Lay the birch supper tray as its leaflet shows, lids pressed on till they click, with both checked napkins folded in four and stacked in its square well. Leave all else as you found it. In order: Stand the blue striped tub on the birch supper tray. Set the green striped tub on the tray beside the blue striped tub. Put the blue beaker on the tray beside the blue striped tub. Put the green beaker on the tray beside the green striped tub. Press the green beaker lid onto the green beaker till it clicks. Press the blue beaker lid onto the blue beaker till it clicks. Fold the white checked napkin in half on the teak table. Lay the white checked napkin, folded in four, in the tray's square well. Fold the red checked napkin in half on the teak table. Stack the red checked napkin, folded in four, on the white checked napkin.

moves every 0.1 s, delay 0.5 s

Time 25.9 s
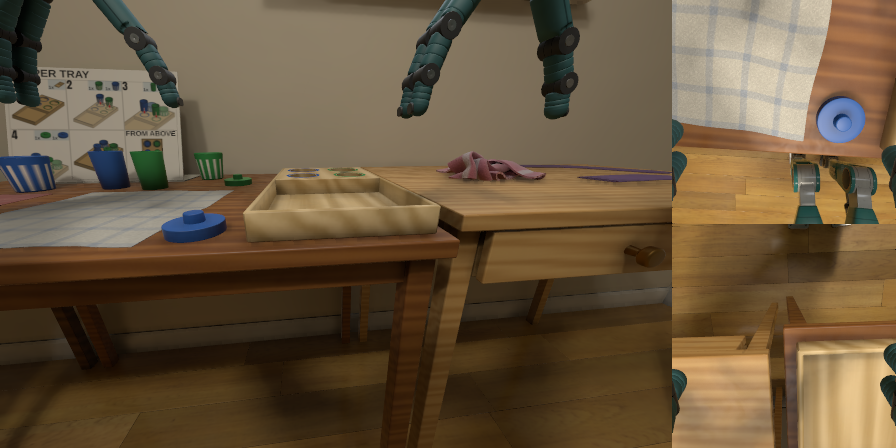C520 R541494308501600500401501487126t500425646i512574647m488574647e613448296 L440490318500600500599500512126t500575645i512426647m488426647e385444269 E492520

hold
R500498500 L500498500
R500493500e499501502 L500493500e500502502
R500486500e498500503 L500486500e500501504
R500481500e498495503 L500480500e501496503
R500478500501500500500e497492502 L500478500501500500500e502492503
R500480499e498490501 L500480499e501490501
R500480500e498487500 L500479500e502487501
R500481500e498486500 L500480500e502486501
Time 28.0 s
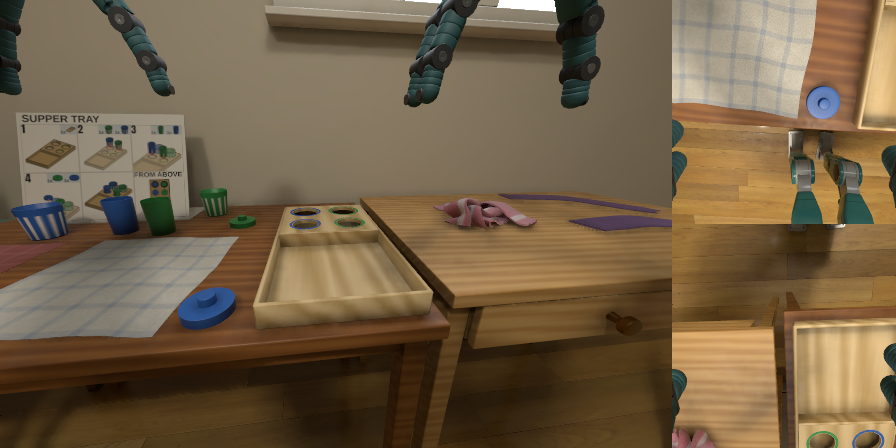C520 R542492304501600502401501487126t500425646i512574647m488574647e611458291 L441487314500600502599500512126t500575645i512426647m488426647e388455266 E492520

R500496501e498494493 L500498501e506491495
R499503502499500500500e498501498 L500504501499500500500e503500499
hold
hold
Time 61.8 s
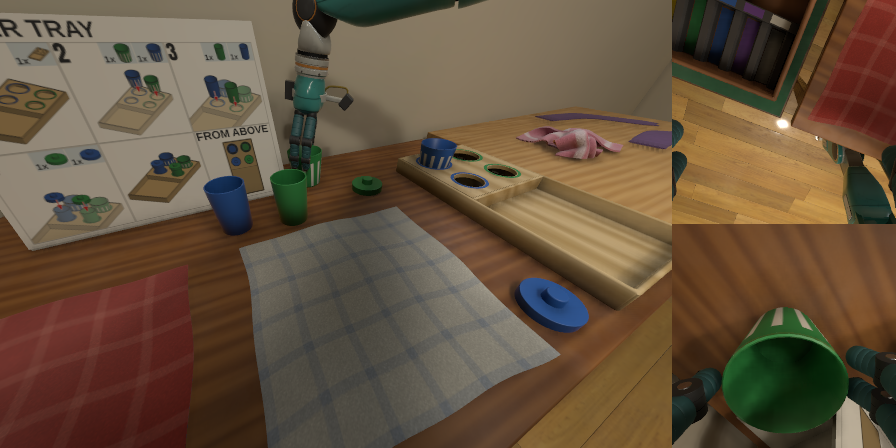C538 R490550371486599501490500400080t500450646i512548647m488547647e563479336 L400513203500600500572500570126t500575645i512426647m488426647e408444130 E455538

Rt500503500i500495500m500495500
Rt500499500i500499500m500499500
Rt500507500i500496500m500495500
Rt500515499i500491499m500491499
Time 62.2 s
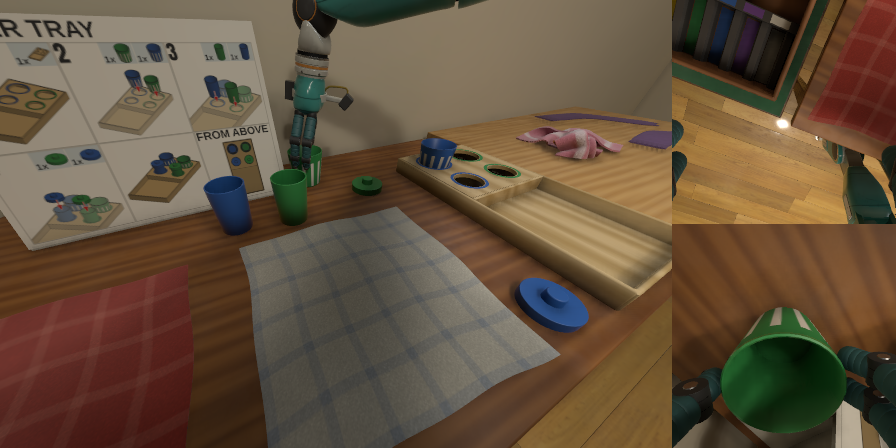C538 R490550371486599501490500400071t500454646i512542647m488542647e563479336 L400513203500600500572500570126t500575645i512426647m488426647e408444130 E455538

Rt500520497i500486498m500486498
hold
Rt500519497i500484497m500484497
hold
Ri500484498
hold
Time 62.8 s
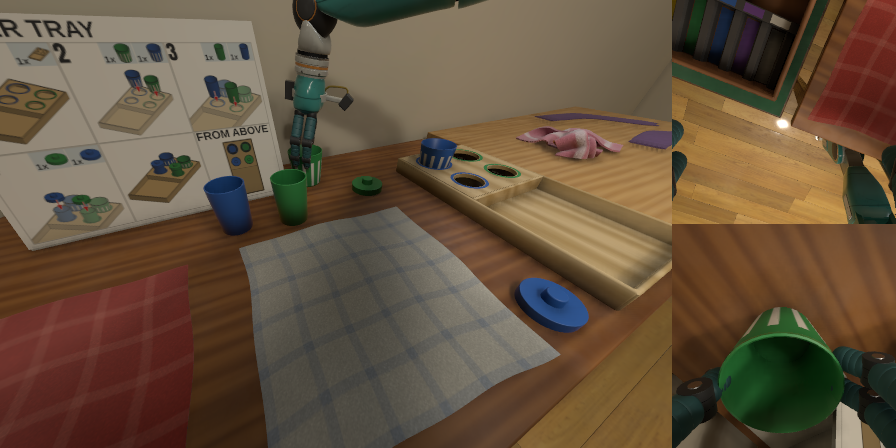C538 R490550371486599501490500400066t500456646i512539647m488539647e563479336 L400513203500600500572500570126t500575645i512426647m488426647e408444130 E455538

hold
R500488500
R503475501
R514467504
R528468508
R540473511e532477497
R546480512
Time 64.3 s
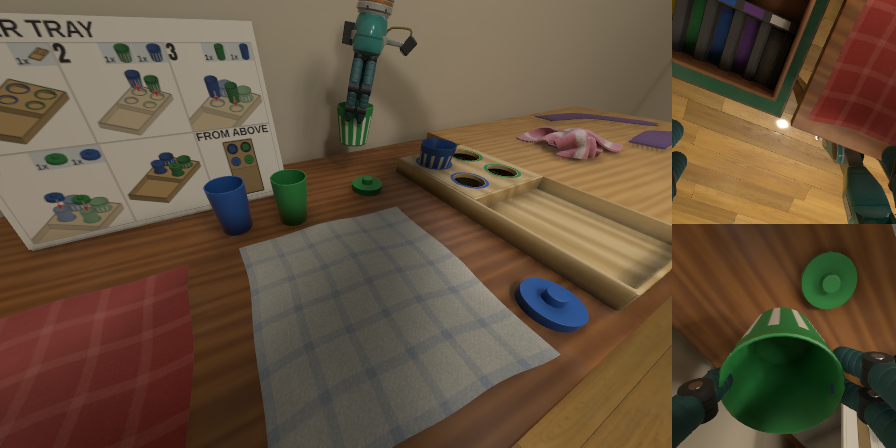C538 R519529379486599501490500400065t500457645i512539646m488538646e584464333 L400513203500600500572500570126t500575645i512426647m488426647e408444129 E455538

R514495504
hold
hold
hold
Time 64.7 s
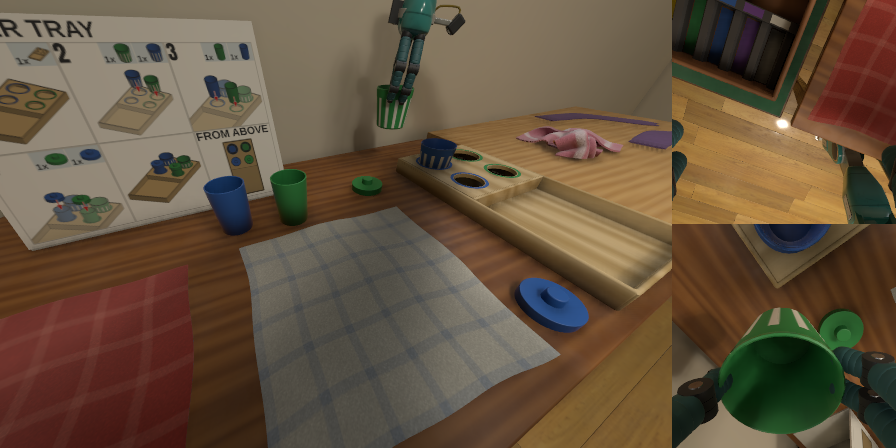C538 R539521384486599501490500400065t500457645i512539646m488538646e595457328 L400513203500600500572500570126t500575645i512426647m488426647e408444129 E455538

B500500495
B500499481
B499498463
B498497451
B499497451
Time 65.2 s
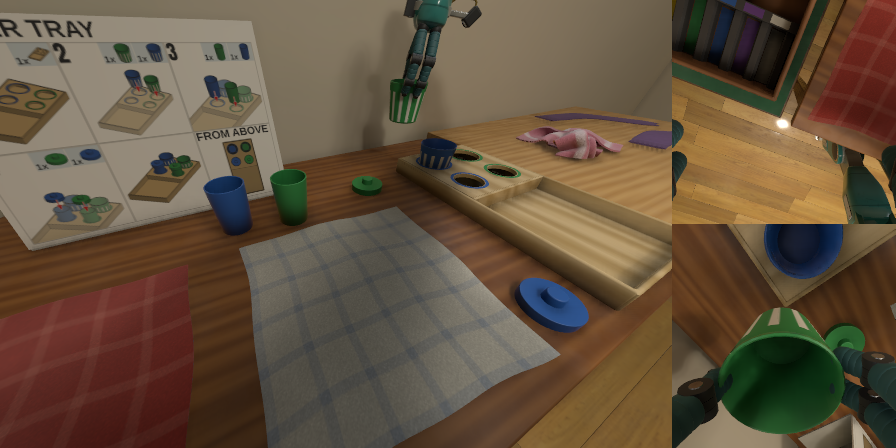C538 R544520385486599501490500400065t500457645i512539646m488538646e598454326 L400513203500600500572500570126t500575645i512426647m488426647e408444130 E455538

B499498463
B500499481
hold
hold
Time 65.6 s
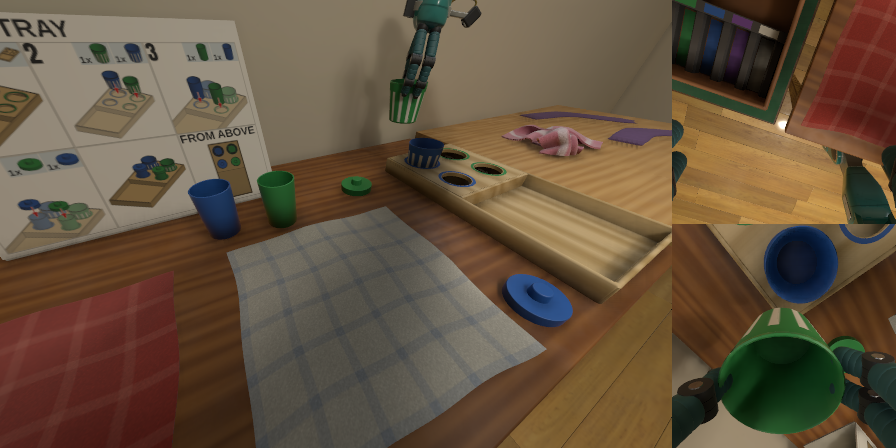C538 R544520385487599501490500400065t500457645i512539646m488538646e598454326 L400513203500600500572500570126t500575645i512426647m488426647e408444130 E455538

hold
hold
hold
hold
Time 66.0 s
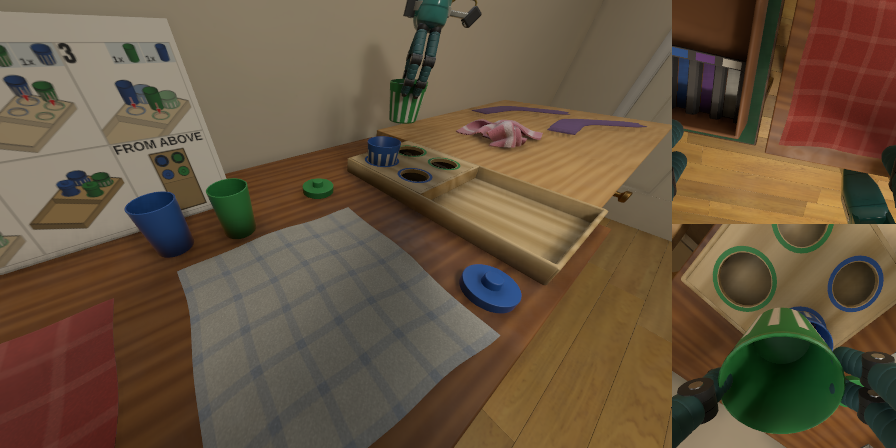C538 R544520385486599501490500400065t500457645i512539646m488538646e597454326 L400512203500600500572500570126t500575645i512426647m488426647e408444130 E455538

R508506508
R517513516
R522522520
R523528521500499500500
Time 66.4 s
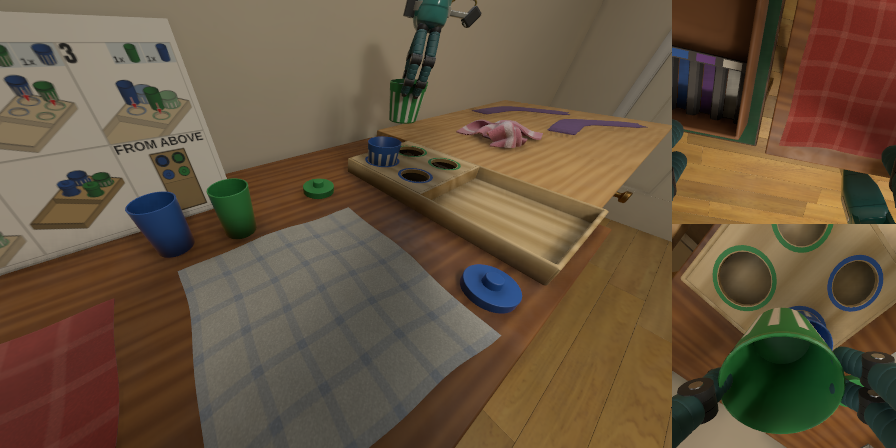C538 R544520385486599501490500400065t500457645i512539646m488538646e598454326 L400512203500600500572500570126t500575645i512426647m488426647e408444130 E455538

R518528516
R510523510
R504513504
hold
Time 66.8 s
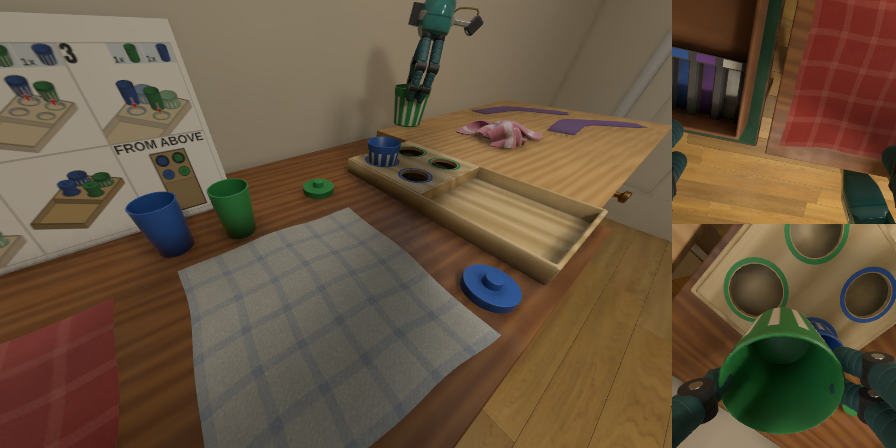C538 R549523389486599501490500400065t500457645i512539646m488538646e597456326 L400513203500600500572500570126t500575645i512426647m488426647e408444130 E455538

hold
R500500500
R500502500
R501510500
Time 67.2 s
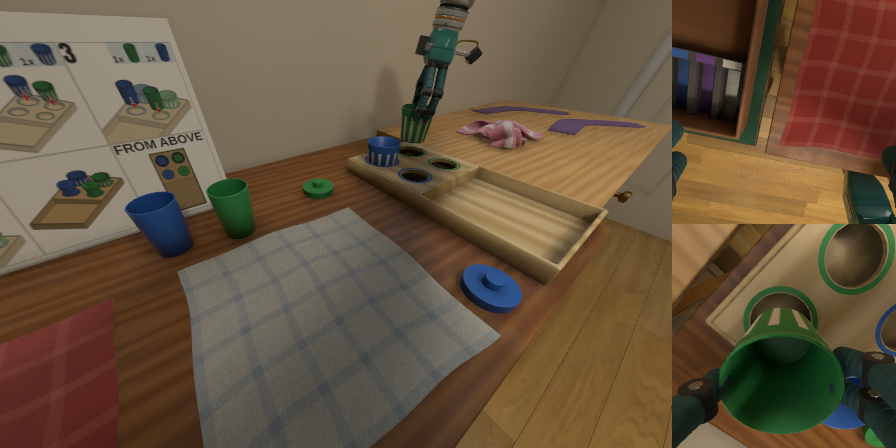C538 R556534395486599500491499400065t500457645i512539646m488538646e595463328 L400513203500600500572500570126t500575645i512426647m488426647e408444129 E455538

R501518500
R501522500
R501522500501500500500
R500521500
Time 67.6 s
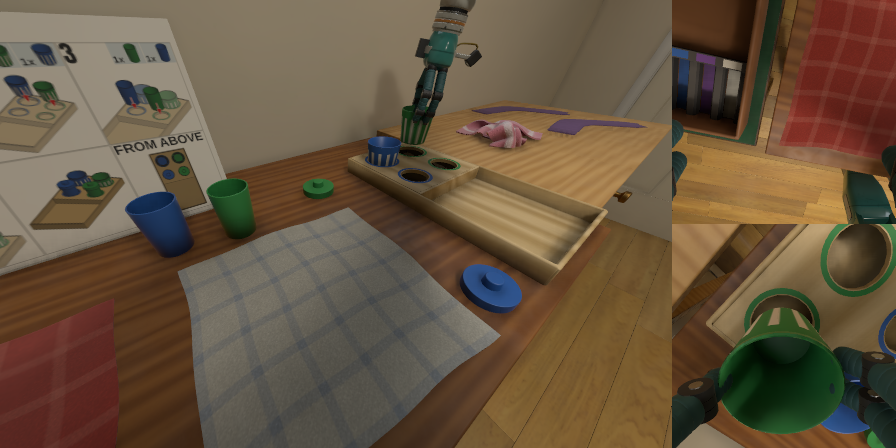C538 R556535396486599501491500400065t500457645i512539646m488538646e594463329 L400513203500600500572500570126t500575645i512426647m488426647e408444130 E455538

R500518500t500514499i500488499m500488499
R500511500t500505500i500496500m500496500
Rt500499500i500501500m500501500
Rt500498500i500502500m500502500
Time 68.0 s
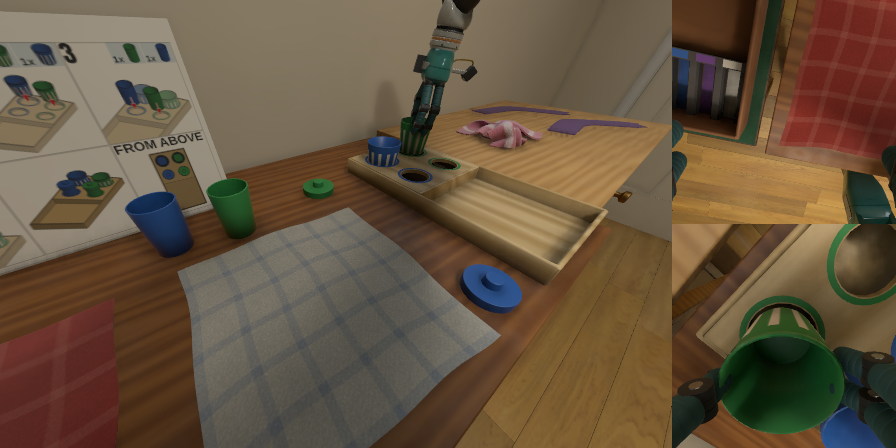C538 R556542395486599501491500400065t500457645i512539646m488538646e594466329 L400513203500600500572500570126t500575645i512426647m488426647e408444129 E455538

Rt500497500i500503500m500503500
Rt500496500i500504500m500504500
Rt500490500i500512500m500513500
Rt500493500m500511500
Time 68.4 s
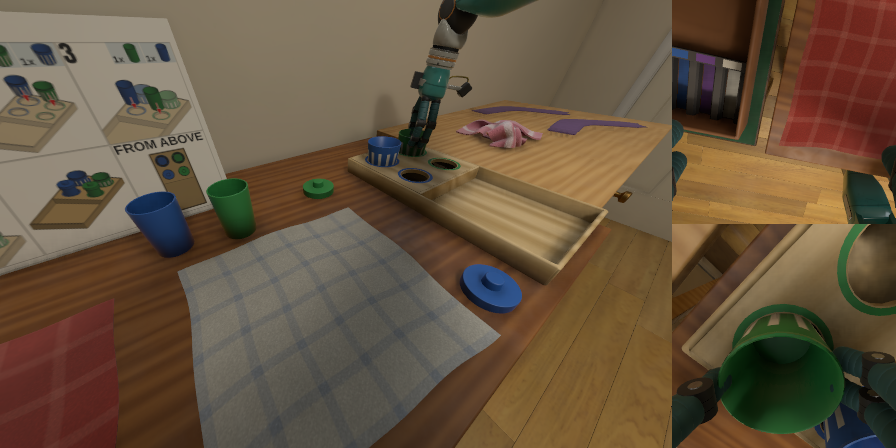C538 R556549396486599502491500400067t500455646i512540647m488539647e593470329 L400513203500600500572500570126t500575645i512426647m488426647e408444130 E455538

hold
hold
hold
hold
hold
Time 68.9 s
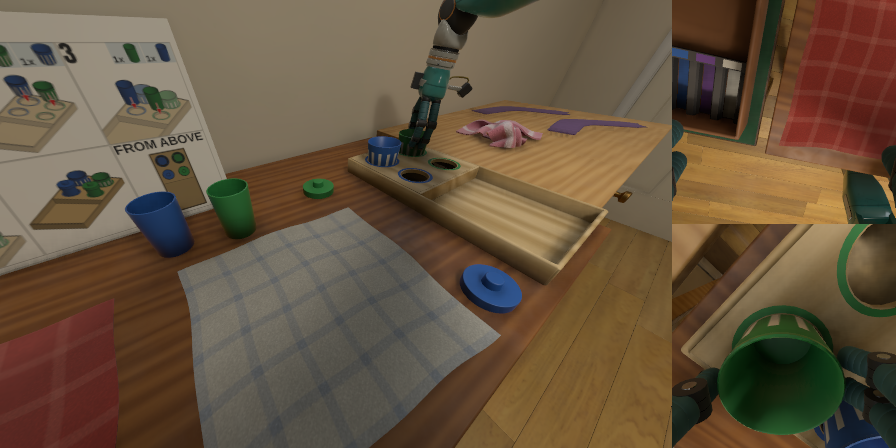C538 R556549395486599502491500400078t500450646i512545647m488545647e593470329 L400513203500600500572500570126t500575645i512426647m488426647e408444130 E455538

hold
R500487500
R498475498t500503500i500499500m500499500
R487474490t500502500i500498500
R474481479499500499500e504483497
R465488471i500499500m500499500e501485499
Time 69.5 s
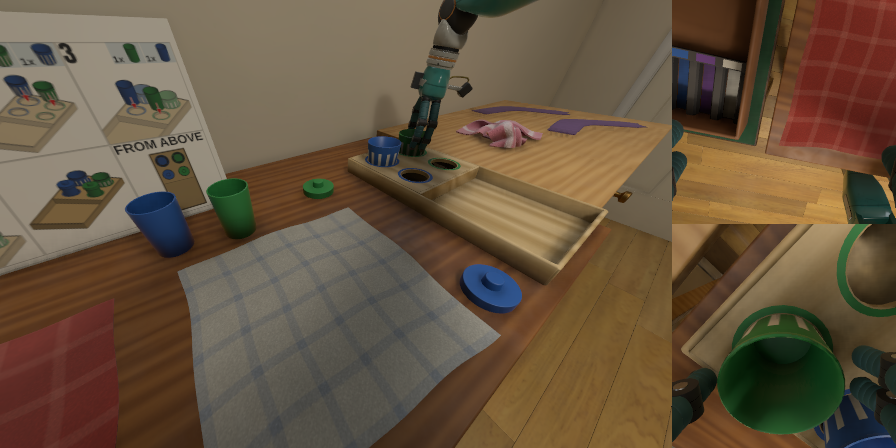C538 R556549395486599502491500400089t500446646i512553647m488552647e593470329 L400513203500600500572500570126t500575645i512426647m488426647e408444130 E455538

R461494468499500499500
R460496467500500499500
R459497466500500499500
R459497466499500499500
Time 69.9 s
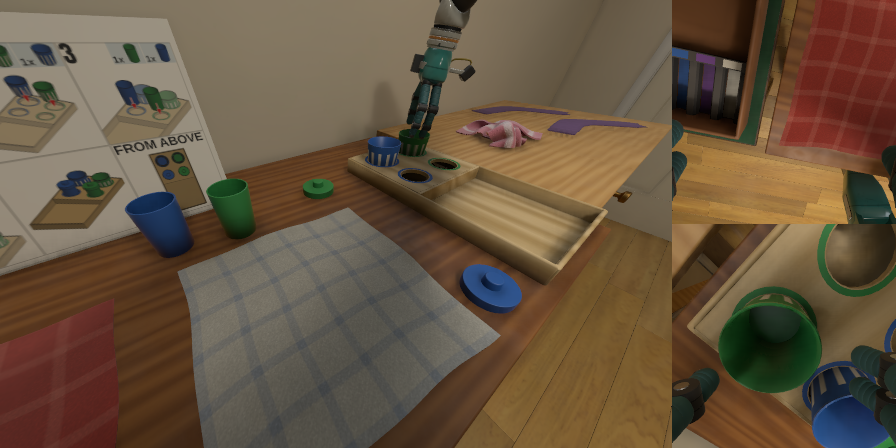C538 R552540392487599502491501400087t500448646i512552647m488552647e595465328 L400512203500600500572500570126t500575645i512426647m488426647e408444130 E455538

R459497466499500499500
R459497466499500499500
R460497466
R459497466500500499500
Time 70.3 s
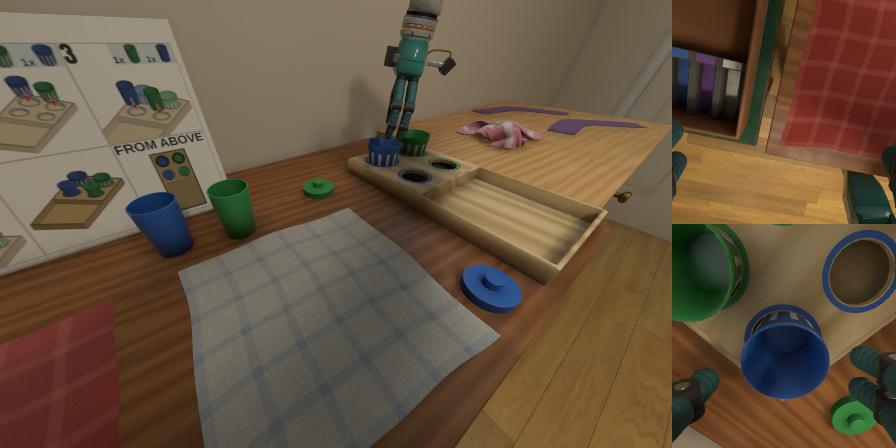C538 R535537378489599502491501400086t500448646i512551647m488551647e595461328 L400513203500600500572500570126t500575645i512426647m488426647e408444130 E455538

R459497466500500498500e474509509
R459497466e469509509
R459497466499499499500e467510508
R460497466499499499500
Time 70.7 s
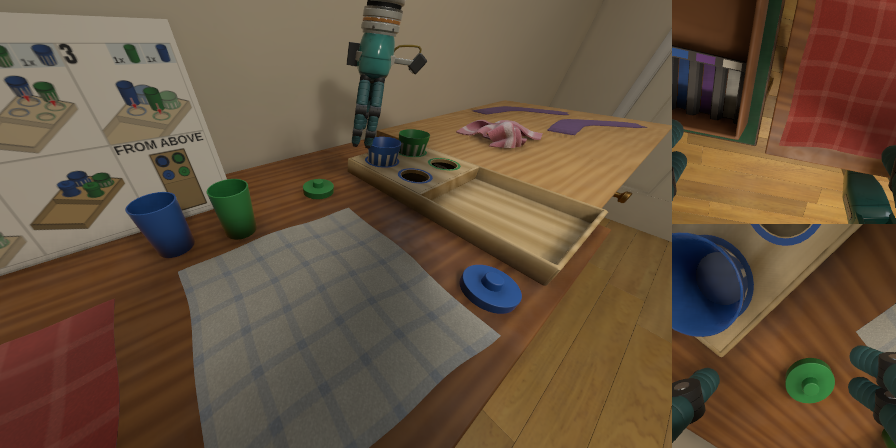C538 R517536364491600501491500400086t500448646i512551647m488551647e590464331 L400513203500600500572500570126t500575645i512426647m488426647e408444130 E455538

R460497466499500499500
R460497466500500499500
R460497466500500498500
R460497466
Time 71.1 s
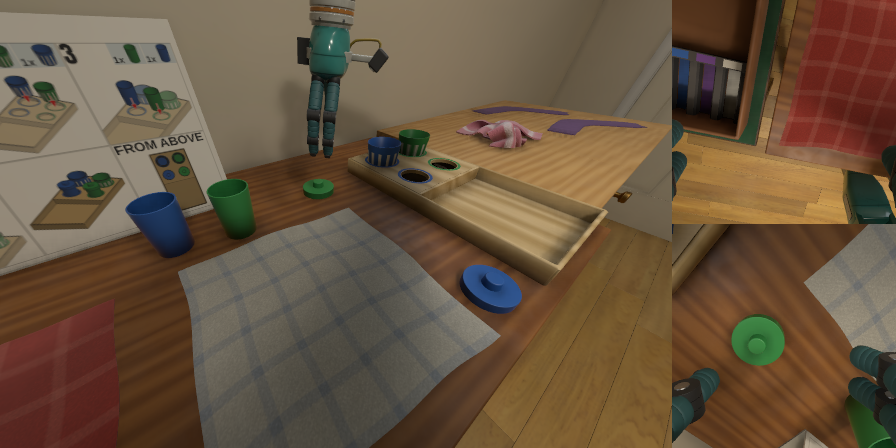C538 R499535349493600501491501400086t500448646i512551647m488551647e578468335 L400513203500600500572500570126t500575645i512426647m488426647e408444130 E455538

R459497466500500499500
R459497466500500499500
R460497467499500499500
R459497468499500499500
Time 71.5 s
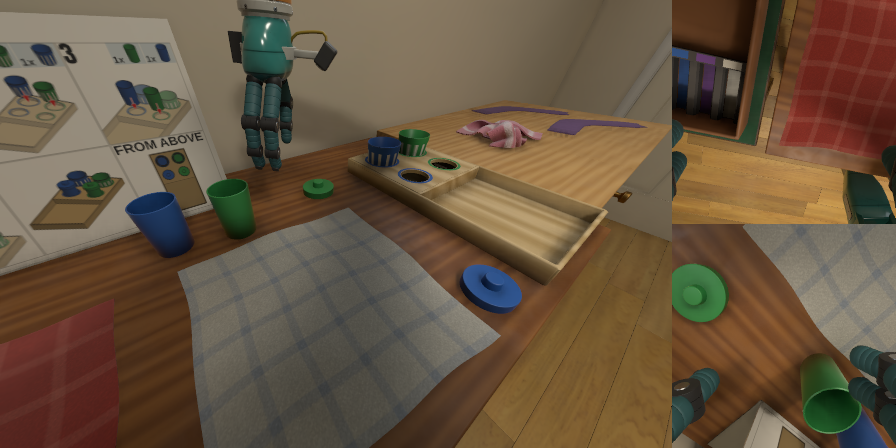C538 R482533334495600501491500400086t500448646i512551647m488551647e561473337 L400513203500600500572500570126t500575645i512426647m488426647e408444130 E455538

R458497472500500499500e452497483
R456498488500500499500
R457498505500500499500
R467499515500500499500
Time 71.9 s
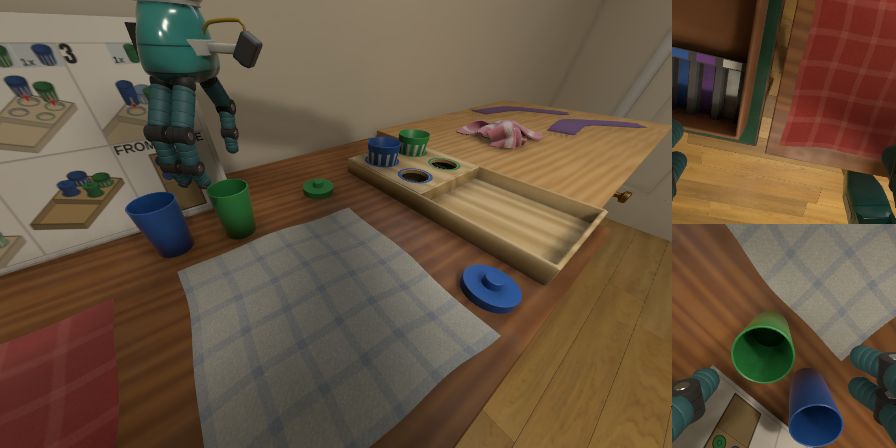C538 R463532320497600501491500400086t500448646i512551647m488551647e540477335 L400513203500600500572500570126t500575645i512426647m488426647e408444130 E455538

R480500517
R491500512
hold
hold
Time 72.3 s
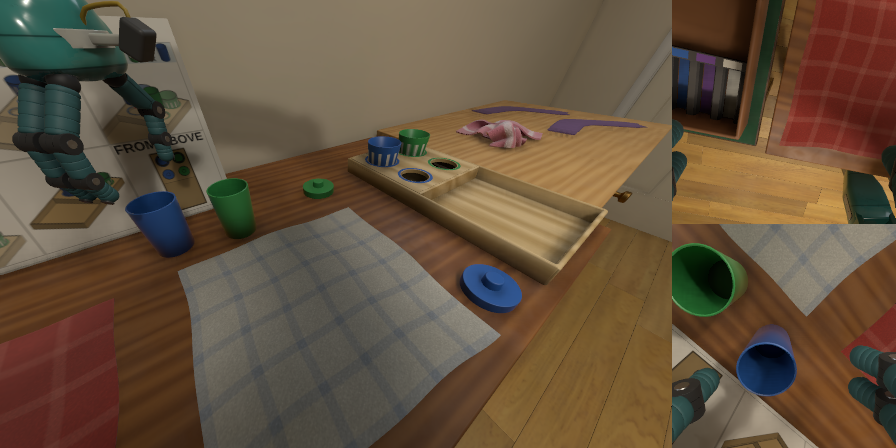C538 R444531312499600500491500400086t500448646i512551647m488551647e520476328 L400513203500600500572500570126t500575645i512426647m488426647e408444130 E455538

hold
R506511500t500503500i500497500m500497500
R512522499
R512528499i500497500m500497500
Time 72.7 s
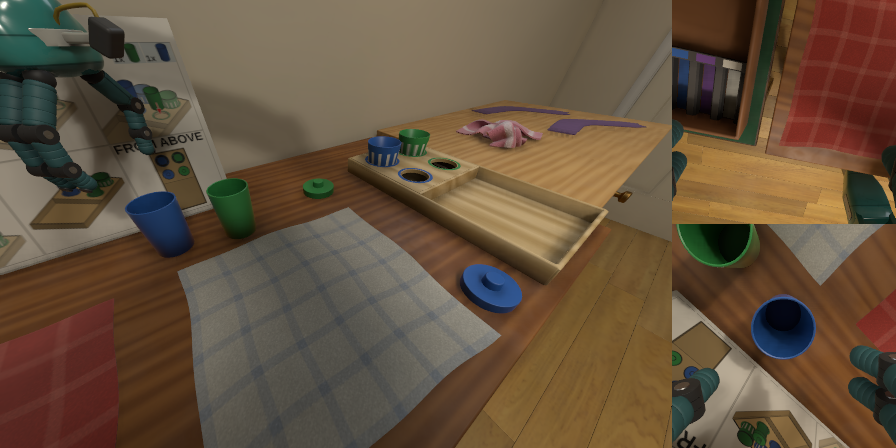C538 R437531317500600500491500400086t500448646i512551647m488551647e511475323 L400512203500600500572500570126t500575645i512426647m488426647e408444130 E455538

R508527499t500503500i500495500m500495500
R504527499t500503500i500495500m500495500
R501523500t500503500
R500513500t500503500
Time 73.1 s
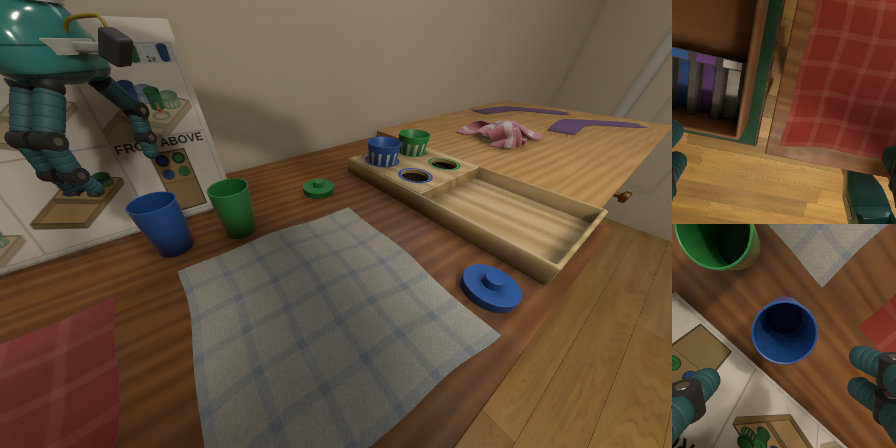C538 R439534317500600500491500400084t500449646i512550647m488550647e512476323 L400513203500600500572500570126t500575645i512426647m488426647e408444130 E455538

Rt500502500i500497500m500497500
Rt500508500i500492500m500492500
Rt500503500i500496500m500496500
Rt500505500i500495500m500495500
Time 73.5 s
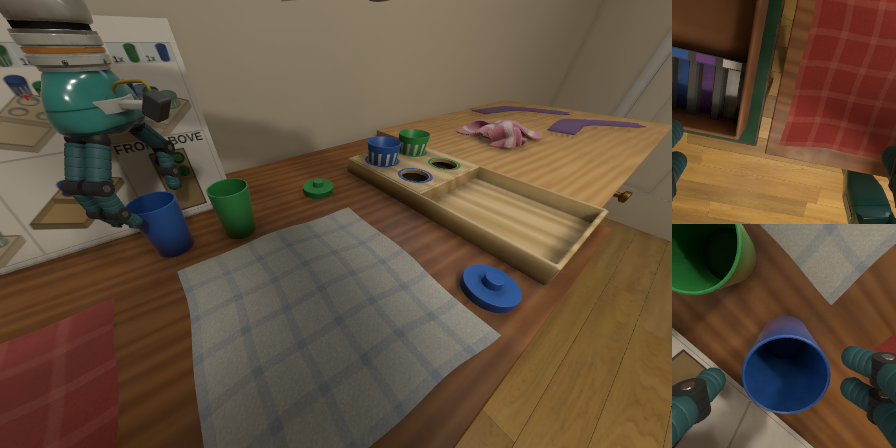C538 R442546317500600500491500400076t500452645i512545647m488545646e515482324 L400512203500600500572500570126t500575645i512426647m488426647e408444130 E455538

Rt500505500i500495500m500495500
hold
R500500500t500505500i500495500m500495500
Rt500505500i500495500m500495500
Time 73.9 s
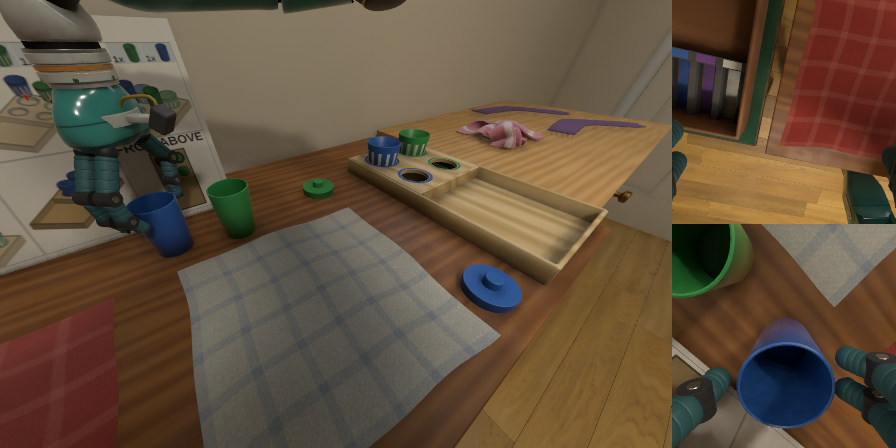C538 R442548317500600500491500400066t500457646i512540647m488540647e515484324 L400512203500600500572500570126t500575645i512426647m488426647e408444130 E455538

Rt500505500i500495500m500495500
Rt500502500i500499500m500499500
Rt500508498i500494499m500494499
Rt500515497i500489498m500489498
Rt500519495i500486497m500486497
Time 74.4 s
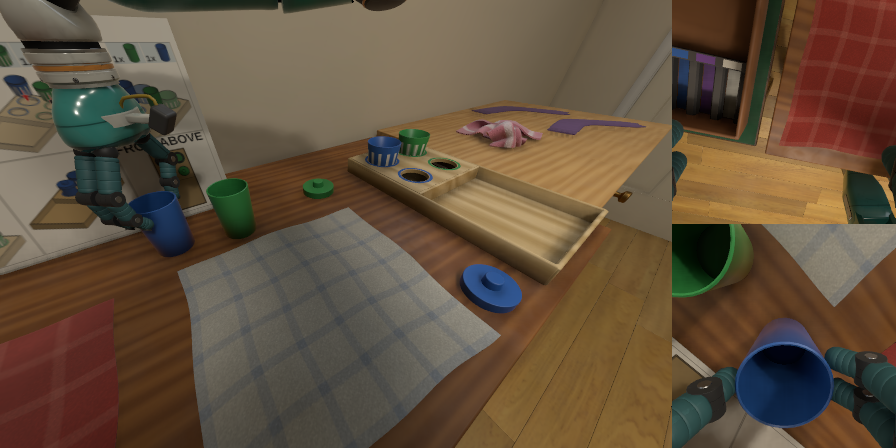C538 R442548317500600500491500400053t500464646i512534647m488534647e516484324 L400512203500600500572500570126t500575645i512426647m488426647e408444130 E455538

Rm500486497
Rt500518496i500485497m500485497
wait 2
R500487500
R501474498
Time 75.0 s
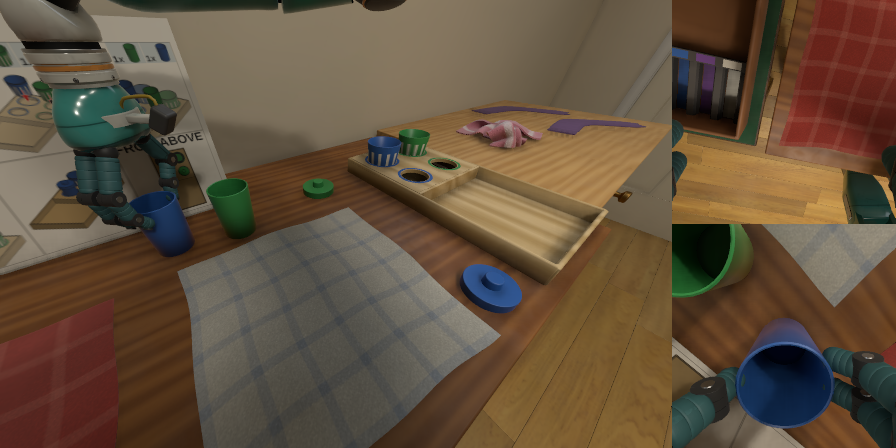C538 R442548317500600500491500400050t500466645i512533647m488534647e516484324 L400512203500600500572500570126t500575645i512426647m488426647e408444130 E455538

R507464491
R516461484e510480510
R523461485e516479512
R531467490
R539479504
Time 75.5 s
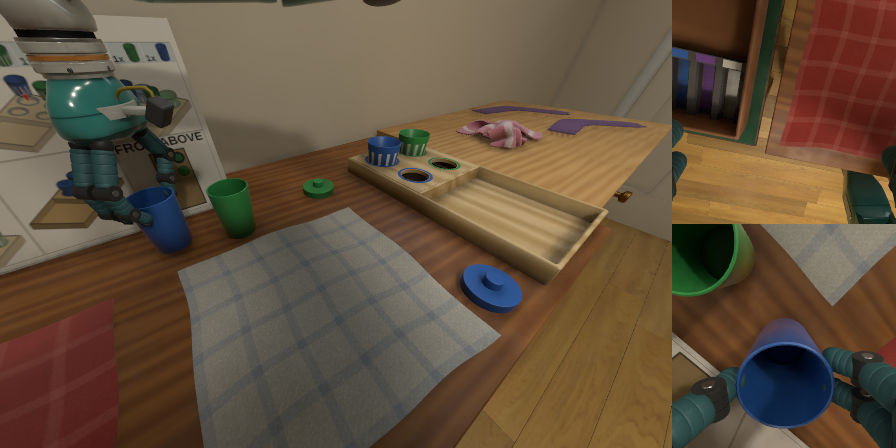C538 R442544317500600500491500400050t500466645i512533647m488533647e516483324 L400512203500600500572500570126t500575645i512426647m488426647e408444129 E455538

R544491518
R547497525
R547499525
R547501525
